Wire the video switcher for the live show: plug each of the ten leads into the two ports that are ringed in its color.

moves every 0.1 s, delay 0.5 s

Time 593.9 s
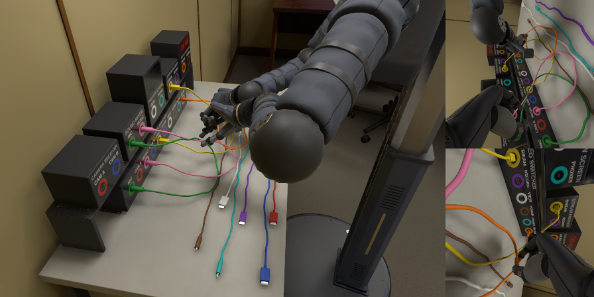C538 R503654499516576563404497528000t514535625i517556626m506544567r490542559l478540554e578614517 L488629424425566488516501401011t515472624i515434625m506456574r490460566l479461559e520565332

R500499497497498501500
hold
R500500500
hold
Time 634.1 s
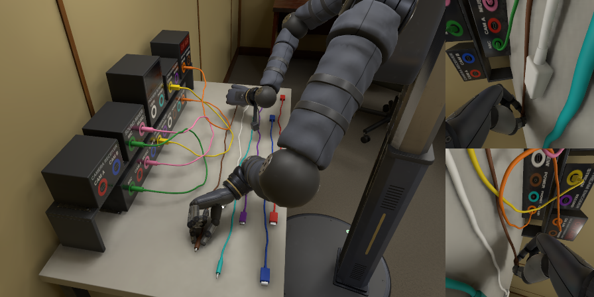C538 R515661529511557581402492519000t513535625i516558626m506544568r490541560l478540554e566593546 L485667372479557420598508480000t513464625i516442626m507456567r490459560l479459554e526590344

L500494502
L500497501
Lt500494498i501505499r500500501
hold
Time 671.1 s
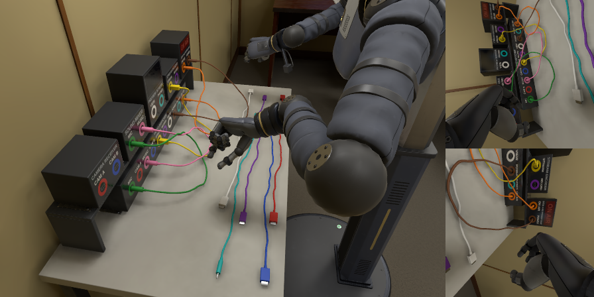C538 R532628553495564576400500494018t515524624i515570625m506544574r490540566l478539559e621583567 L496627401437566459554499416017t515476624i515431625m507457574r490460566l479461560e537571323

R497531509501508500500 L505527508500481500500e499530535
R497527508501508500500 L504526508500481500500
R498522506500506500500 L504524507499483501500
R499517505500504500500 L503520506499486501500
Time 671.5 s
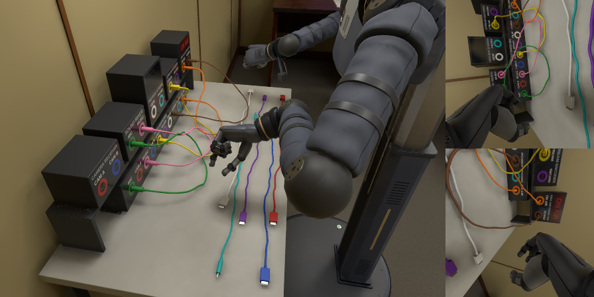C538 R531636555502564577400500502018t515524624i515570625m506544574r490540566l478539559e620590562 L498637404447564445571499430017t515476624i515431625m507457574r490460566l479461560e534585335

R500512504500503500500 L502514504500491500500
R500507502500502500500 L501508503500495500500
L501503501500497500500
hold
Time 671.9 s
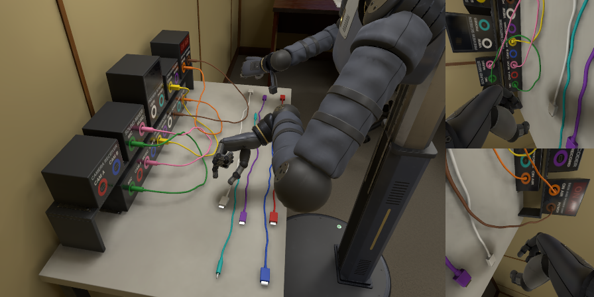C538 R530649559511563577401500514018t515524624i515570625m506544574r490540566l478539559e618598555 L501648407464564432588500453017t515476624i515431625m507457574r490460566l479461560e534599349

R500500500 L500500500
hold
hold
Le512506498
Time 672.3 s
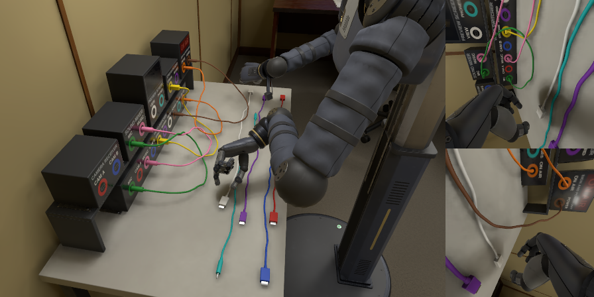C538 R530655561515563576402500519018t515524624i515570625m506544574r490540566l478539559e617601552 L502655408474563427594500467017t515476624i515431625m507457574r490460566l479461560e536605357

Le526513497
Le533516498
Le535515500
Le536515503
Le537514505
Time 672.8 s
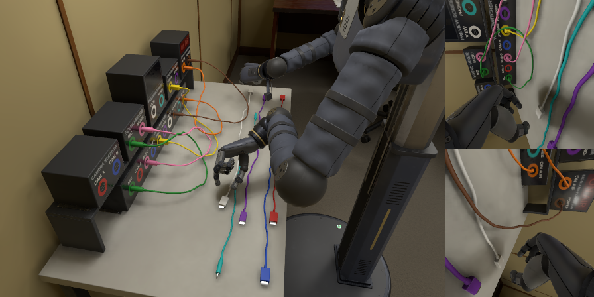C538 R530655561515563576402500519018t515524624i515570625m506544574r490540566l478539559e617601552 L502655408475563426595500468017t515476624i515431625m507457574r490460566l479461560e536605358

Le537513508
Le538512510
Le539511513
Le535508514
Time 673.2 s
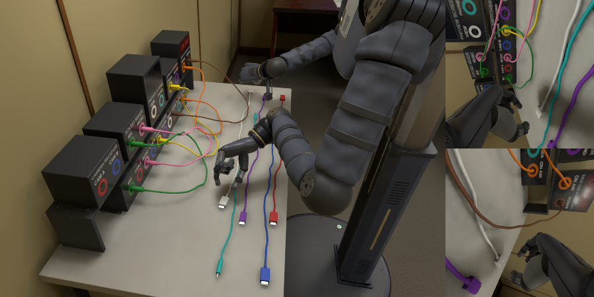C538 R530655561515563576402500519018t515524624i515570625m506544574r490540566l478539559e617601552 L502655408476563426595499468017t515476624i515431625m507457574r490460566l479461560e549611357

hold
hold
hold
R500503500 L499503500
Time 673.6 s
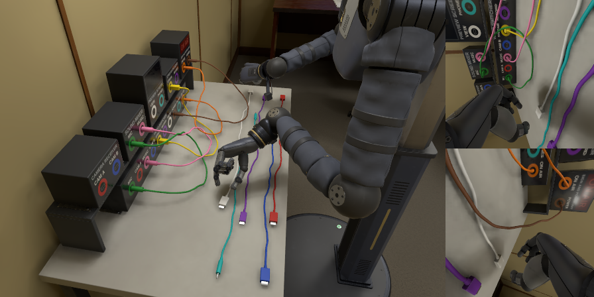C538 R530655561515563576402500519018t515524624i515570625m506544574r490540566l478539559e617601552 L502655408476563426595499468017t515476624i515431625m507457574r490460566l479461560e565617361

R500507500 L500507500t500495499i500505499r500500499l500500499
R500513499 L500514501500501501500t500500501i499500500r500499500
R500518499 L499519501t501493499i501506499m500500499r500500499
R500521500 L499521501t500501500i500498500m499500500r500500501
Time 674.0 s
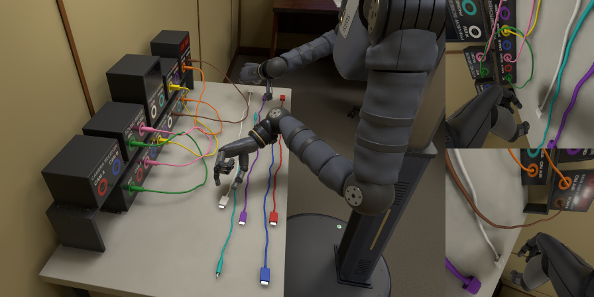C538 R530655561515563576402500519018t515524624i515570625m506544574r490540566l478539559e617601552 L502655408475563426595500468017t515476624i515431625m507457574r490460566l479461560e573619364

R500521500 L499521500t500502500
R500516499 L500516500i499497501l500500501
R500509500 L500509500
R500504500 L500504500
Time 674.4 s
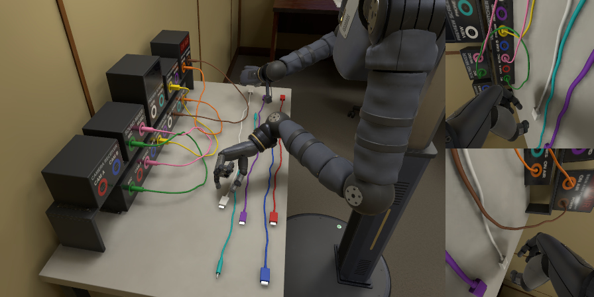C538 R530659561515563576402500519018t515524624i515570625m506544574r490540566l478539559e617602551 L502659408474563426595500467014t515474624i515432625m507457574r490460566l479461559e574619365

hold
R500501500t501503500i501497500
Rt501509498i501491498m500500497r500501498l500500498
Rt502515497i502485496r500500497l501500497 Lt501496501i500505500
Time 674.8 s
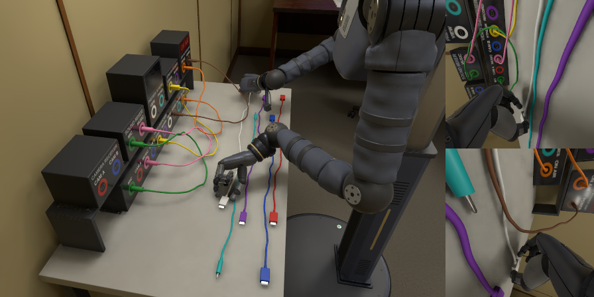C538 R530667561515563576402500519018t515524624i515570625m506544574r490540566l478539559e616605548 L502667409474563426594500467015t515475624i515431625m506457574r490460566l479461560e574619366

Rt502518495i503481494m500500497r500500497 Lt501495500i500506500
Rt502515496m500500497r500500497l501501498 L501501499t501494500i501506500
Rt502515495i502484495m500500497r500500497l501500498 Lt501494500i501507500
Rm500500497r500500497l500500498 Li501507500
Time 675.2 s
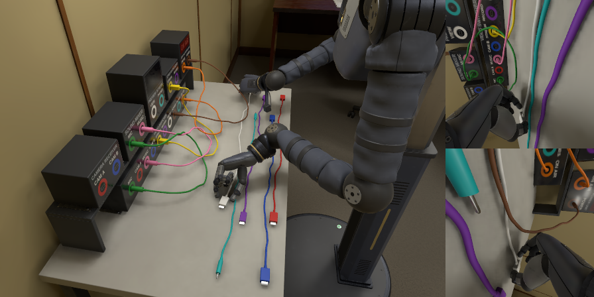C538 R530667561515563576402500519017t514525624i515569625m507544574r490540566l478539559e616605548 L502667409474563426594501467016t514475624i515431626m506457574r490460567l478461560e574619366

Rt502516495i503484495m500500497r500500497l500500498 Lt501499500i501505499
Rm500500497l500500498 L501501499t502492497i502511496m500500499r500500499l500500499
R500499500m500500497r500501497l500501498 L501500500t502483494i503518493m500500497r500500497l501500497
R500498499 L501498501t503477491i504522491
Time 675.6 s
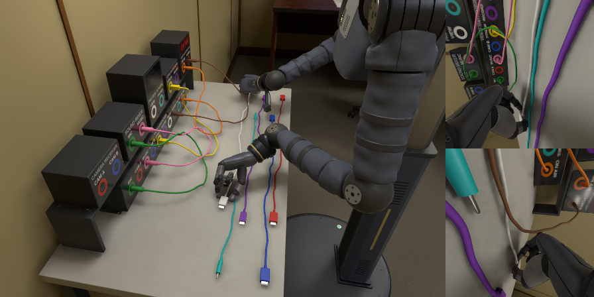C538 R530667561515563576402500519007t515532623i516563624m507544569r490540562l479540556e616605548 L502667409474563426594501467009t514471625i515435626m506457574r490460567l478461560e574619366

R500494498i502483494m500501498l500501498e499497505 L501494502t502480494i503518494m500500497r500500497l501499497
R500490498t502509498i501489497r499501499 L500490502t501488497i501511497m500500497r500500497l501499497
R500488497t501504499i500495499m500501498l500501499 L500487502t501490497i500509497m500500497r500500497
R500488497r499501499 L501487502i501510497m500500497r500500497l500500498
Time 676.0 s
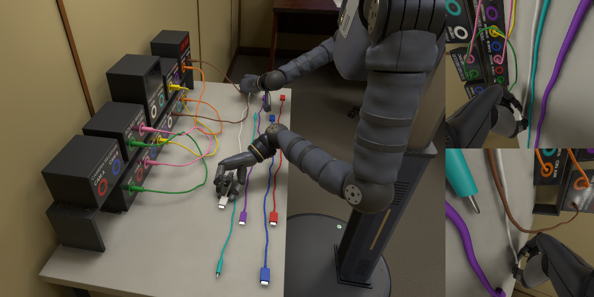C538 R530667561515563576402500519006t515532623i516562624m507544566r490540559l479540553e616605548 L502667409474563427594501467007t515470624i515438626m506457573r490460566l478461559e574619366

R499490498t501506499r500502499 L501490502m500500497r500500497l500500498
R499493499t501508498i501493498 L500494502m500500497l500500498
Lm500500497r500499497l500499498
hold
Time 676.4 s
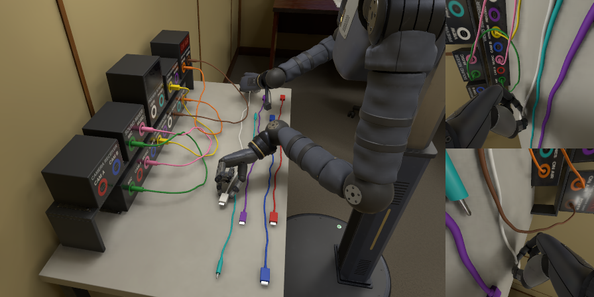C538 R530664560515563576402500519008t515531623i516562624m507545563r490541557l478541551e616604549 L502664409474563427594500467006t514469624i515438626m506456569r490460562l479460555e574620366

Lm500499498l500499499
Lr499499499l500499499
R501499499500499500500 L500499500
R503496496500498500500 L500497501500502500500
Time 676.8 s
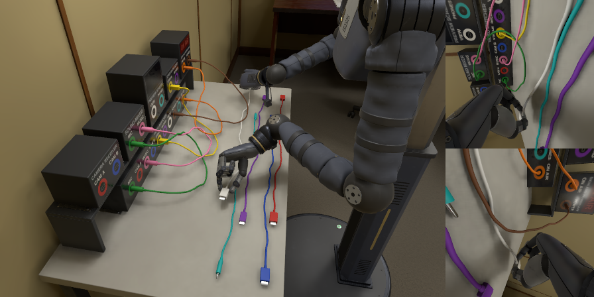C538 R530661559515563576402500519008t515531623i516563625m507545562r490543556l478542551e616604550 L502661410474563427594501467007t514469624i515438626m506456566r491460559l479460553e574620366

R505491492500496500500 L501494502500503500500t502490497r500498499
R510482485500491500500 L502489504500506500500
R515474478501487500500 L502484506500509500500
R517469470501485500500 L502478508500512500500
R515467465500483500500t501509498i501491498m500500501 L502474510500514500500
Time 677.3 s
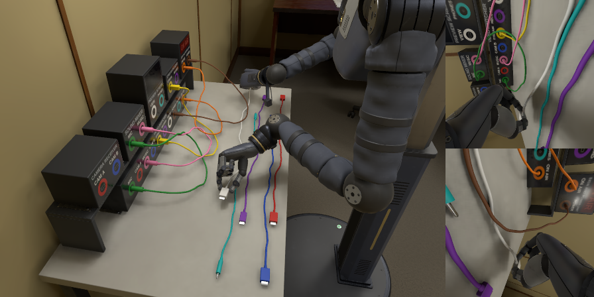C538 R530660559514563576402500518008t515531623i516563625m507545562r490543556l478542551e616603550 L502660410474563427594501467007t514469624i515438626m506455563r490458556l478458551e574620366

R509471466500482500500t501512497i501489497 L501472513500515500500
R503478468500482500500t502514496i502486496 L499472515500515500500
R498483470500482500500t502515495i503484494e498488511 L497474517500516500500e486495490
R495485470500481500500t501509498i501490497 L496477518500516500500
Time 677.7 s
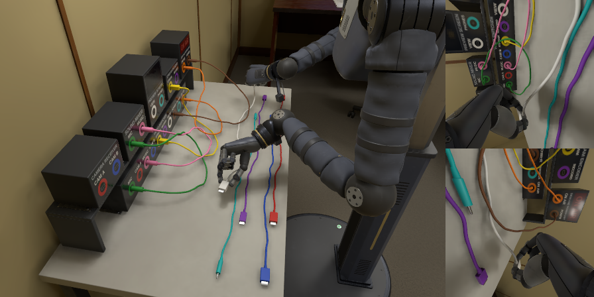C538 R534652551503563578400500504008t515531623i516563625m507545562r490543556l478542551e621598554 L503655413466563430590500457007t515469624i515438626m506455563r490457556l478458551e574619364

R492486468500481500500t501506498i501493498 L496481516500516500500
R491487465500481500500t501507498 L497486513500515500500
R490486465500481500500 L496488512500515500500
R489487465500481500500t501509498i501492498 L496489513500516500500
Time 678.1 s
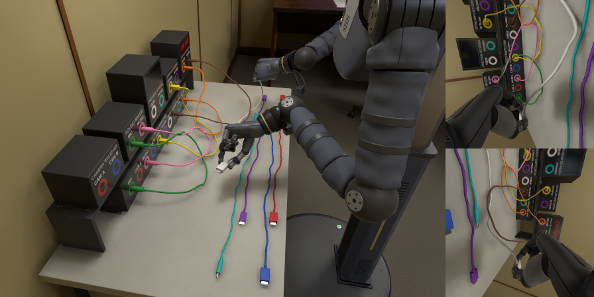C538 R537640536482563576403500477007t515532623i516563625m507545563r490543556l478542551e626591559 L502643419451563439578500438007t515469624i515438626m506455563r490457556l478458551e572617358

R488488467500480500500t501511497i501490497 L494490515500516500500
R486489469500480500500t502513496i502488496 L494491516500516500500
R483490471500481500500t502515495i502486495 L493490517500516500500
R479491471499482499500t502517494i503484494 L492490518500516500500
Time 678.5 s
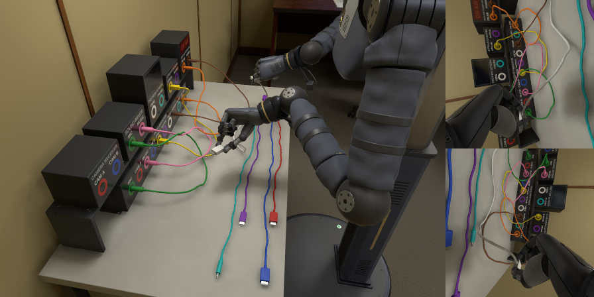C538 R533634522461562568413500451008t515531624i516562625m507545563r490543556l478542551e623589562 L500635426438562452562500421007t515469624i515438626m506455563r490457556l478458551e566614354

R471492470499482499500t502518494i503482494 L491490518500516500500
R464493469500482500500 L491491518500516499500
R458495470500482500500 L491492517500515499500t500490497
R455499473499483500500i502482493e450502498 L491493516500515500500t501488497i502512496
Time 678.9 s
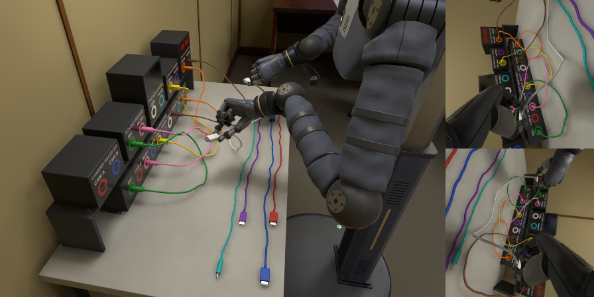C538 R526629507444562555431501428007t515532623i516562625m507545563r490543556l478542551e618590563 L498631433429562468541500409007t515469624i515438626m506455563r490457556l478458551e559611350

R454505479499484500500 L490494514500516500500t501490498i502510497
R455513485500485500500 L488495513500516500500t501489497i502511497
R457524493499489500500 L481496515500513500500t502486496i502513496
R459533500499493499500 L474498517500510499500t502484495i502515495
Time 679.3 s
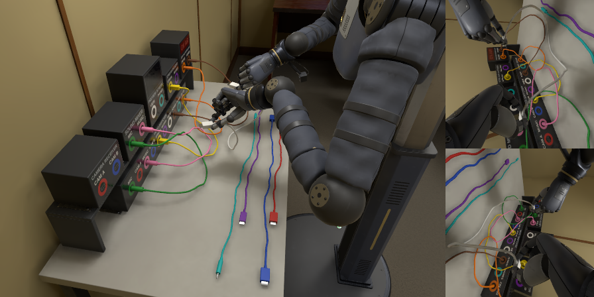C538 R513626494431562538452501412007t515532623i517562625m507545563r490543556l478542551e605594562 L494627442423562485519499402007t515469624i515438626m506455563r490457556l478458551e550607348

R462539505500495499500 L466502517500508499500t501486496i501513496
R466541507500496500500 L463505514501507500500t502484495i502515495
R474541506 L466506509501506500500t502482494i503517494
R481536504 L473504506500504500500t502480494i503519493
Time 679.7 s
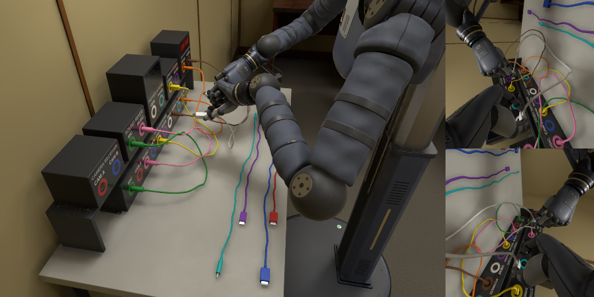C538 R493629484424562521474501404007t515532624i516562625m507545563r490543556l478542551e584594561 L489624449422562502496499400007t515469624i516438626m506455563r490457556l478458551e540601346

R489526502 L482503504500503500500t502483495i502517494
R494516502t503519494 L489501503t501489497i501511497m500499499
R498508501t503516495i501486495 Lt502490497i502510497
Rt502509498i500492498m500500499 L499500500
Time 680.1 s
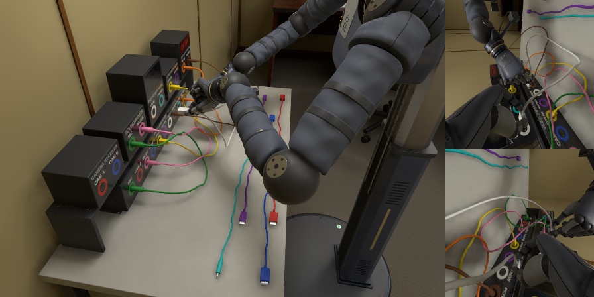C538 R477646486424562516480501402007t515532624i516562625m507545563r490543556l478542551e573595557 L474625456423562511485499401007t515469624i515438626m506455563r490457556l478458551e529595350

Rt502507498i501494498
Lt501490497
Ri501493498
hold
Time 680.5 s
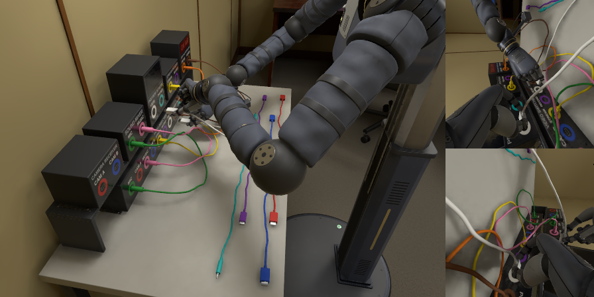C538 R472655487423562516481501402007t515532624i516562625m507545563r490543556l478542551e569597552 L467627458423563514481499402007t514469624i515438626m506455563r490457556l478458551e523591352

hold
hold
hold
R498500500499499499500 L498501500500500499500
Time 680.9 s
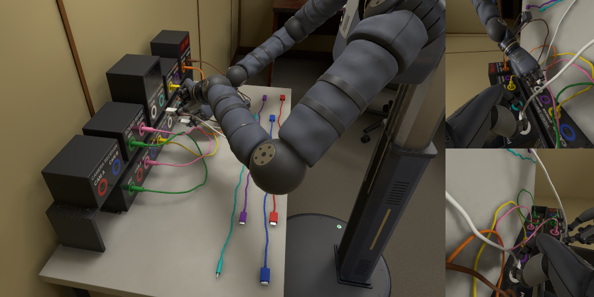C538 R472656487424562516480501402008t516531624i516563625m507545562r490543556l478542551e569598552 L467627458423563514481499402008t515469624i516438626m506454562r490457556l478458551e523591353

R495501501499499497500t500507498m500500501 L495502501501500498500
R491502501499498496500 L492502502501500498500
R489502501499498495500 L490503502501500498500
R489502502500499496500t500509498i502491498 L489503502501500497500
R490501502500499497500t500508498i501492498 L490502501501501498500
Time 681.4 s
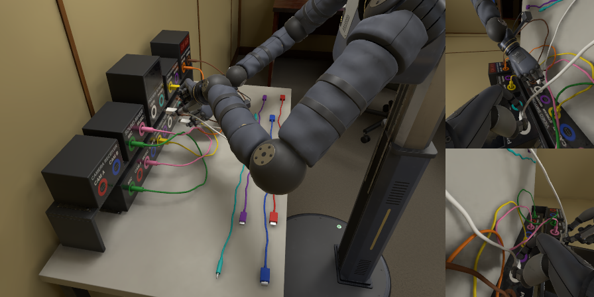C538 R472656487424562516480501402008t516531624i515563625m507545562r490543556l478542551e569598552 L467627458423562514481499402008t515469624i516438626m506454562r490457556l478458551e523591352

R492500502 L491500501501501499500
R493499502 L493500501
R495500501499500499500 L495500501501500500500
R495500501498500500500 L497500501502500500500
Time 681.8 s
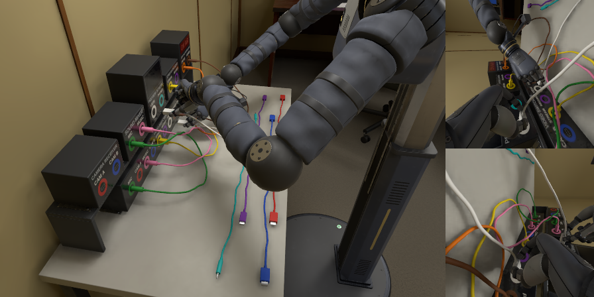C538 R469657487427567513483500401008t516531624i515563625m507545563r490543556l478542551e562592553 L464628458425564515481501402008t515469624i516438626m506454562r490457556l478458551e521590354

R497500501497500501500 L497500500503500499500
R498499501496499501500 L497500500504500499500
R497500501498499500500 L497500501502501500500
R496500500501499500500t500509497i502491497 L498500501499501500500
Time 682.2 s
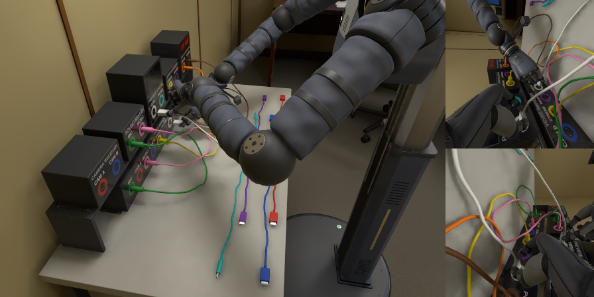C538 R465657488428569512484501401008t515531624i515563625m507545563r490543556l478542551e557588553 L460628459427566516480503402008t515469624i516438626m506454562r490457556l478458551e519588355

R497500500503499500500t500511497i502488497 L497500500497501501500t501488497i501511497
R497500502503499499500t500513496i502487496 L497500499t501486496i501513496
R498500503500499500500t500516495i502485495 L497500498500501500500t502484495i502515495
R498500504t500518494i502483494 L496500497t502482494i503517494
